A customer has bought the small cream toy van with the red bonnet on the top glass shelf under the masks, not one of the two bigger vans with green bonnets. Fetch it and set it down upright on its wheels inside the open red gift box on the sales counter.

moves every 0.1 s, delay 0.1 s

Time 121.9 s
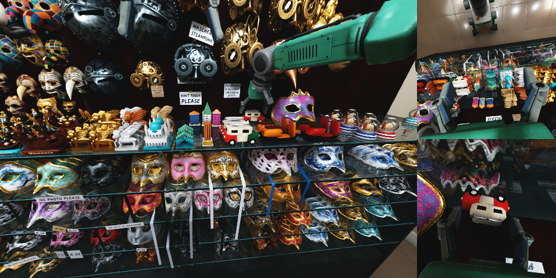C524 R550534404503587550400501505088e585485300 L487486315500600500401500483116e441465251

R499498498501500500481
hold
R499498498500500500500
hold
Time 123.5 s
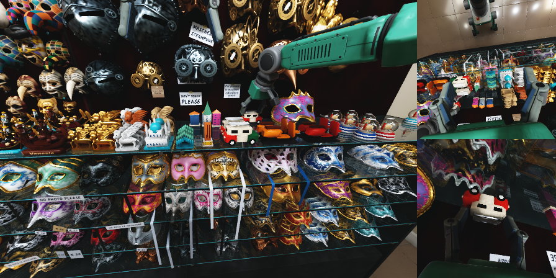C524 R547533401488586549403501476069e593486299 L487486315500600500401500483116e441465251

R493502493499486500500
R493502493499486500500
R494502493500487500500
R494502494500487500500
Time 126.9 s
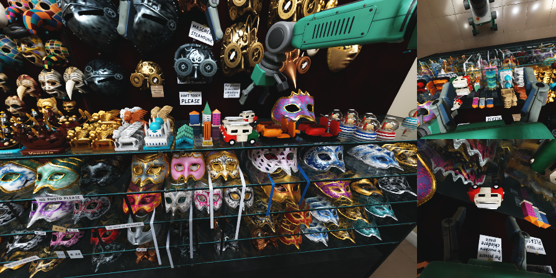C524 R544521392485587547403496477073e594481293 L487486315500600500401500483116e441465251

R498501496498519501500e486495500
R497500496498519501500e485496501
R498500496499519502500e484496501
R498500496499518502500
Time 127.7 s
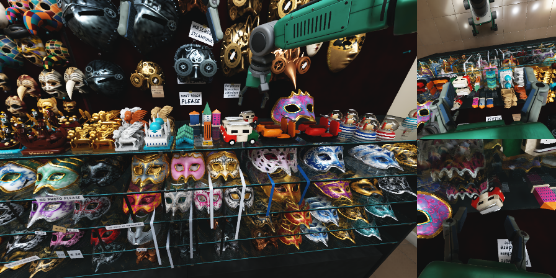C524 R543523390506589545405492530069e581476292 L487486315500600500401500483116e441465251

R498501496499519501500
R497500496499519502500
R497501496498518502500
R498502498498516501500
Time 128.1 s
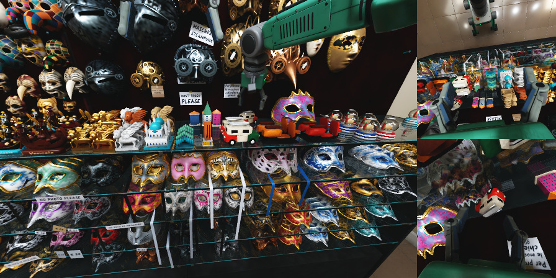C524 R542524389515590540417490554069e573476292 L487486315500600500401500483116e441465251

R499505501499514501497e487510511
R499512509500509501497e491515516
R500519517
R502522517
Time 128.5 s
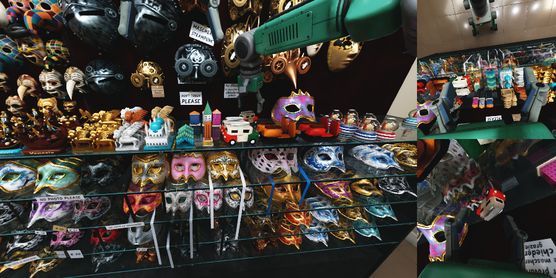C524 R542529393520591536425490566066e569480297 L488486315500600500401500483116e442465251

R503520512
R502514506
R502509502
R500504500
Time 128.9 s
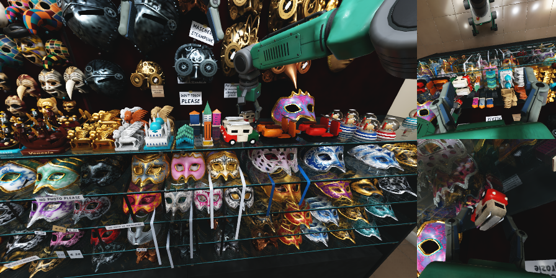C524 R544537397520591537425490565066e569484300 L488486315500600500401500483116e442465251

hold
hold
R499498498500500500462
hold
hold
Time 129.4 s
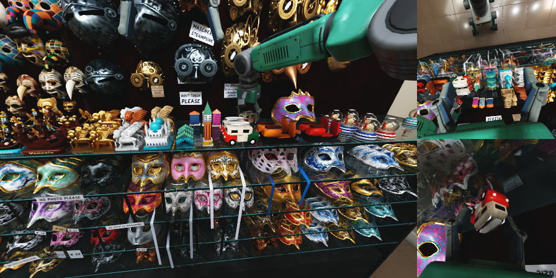C524 R544537398520591537425490565066e569484300 L488486315500600500401500483116e441465251

hold
hold
hold
hold
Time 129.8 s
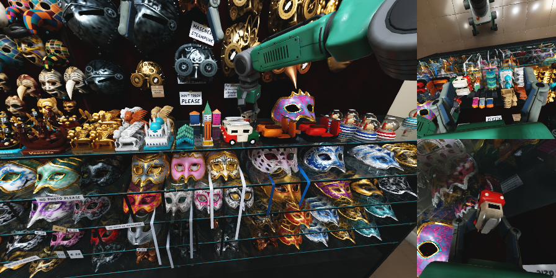C524 R544537398520591537425490565039e569484300 L488486315500600500401500483116e441465251

hold
R502491496
R505484494500499499500
R507475489500497499500
R508470485500495500500
R510463479500492500500
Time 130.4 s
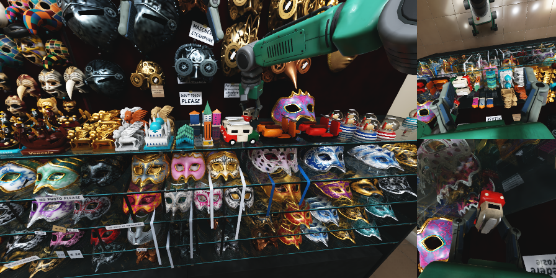C524 R546531395519591537423490563039e572479296 L488486315500600500401500483116e442465251

R512461474500489500500e526483481
R510464469500485500500
R507470466499483500500
R503478466499482500500
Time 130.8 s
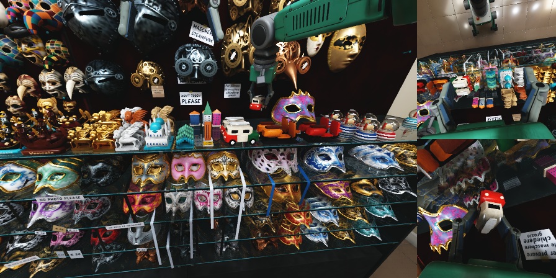C524 R550517385512591540413490549039e584471285 L488486315500600500401500483116e441465251

R501483466499482500500
R500487467500482500500
R499487467500482500500e530499483
R499487467499482500500
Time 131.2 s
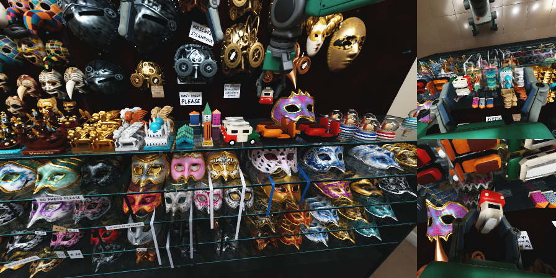C524 R551511371502591542404490525039e597468275 L487486315500600500401500483116e441465251

R500487467499482500500
R500487468499482500500
R499488468500482500500
R498488470500483500500e527510494
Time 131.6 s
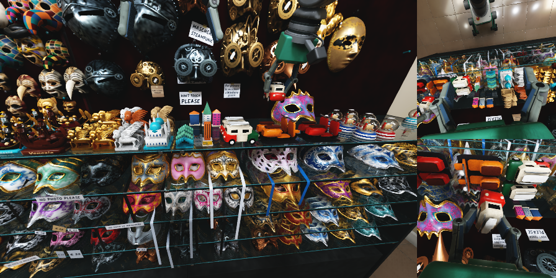C524 R551506359491591540400490499039e608469268 L487486315500600500401500483116e441465251

R499490473500485500500e527514501
R500491477499487500500e524516505
R500493481499490500500e519515506
R499495488499494500500e511510506
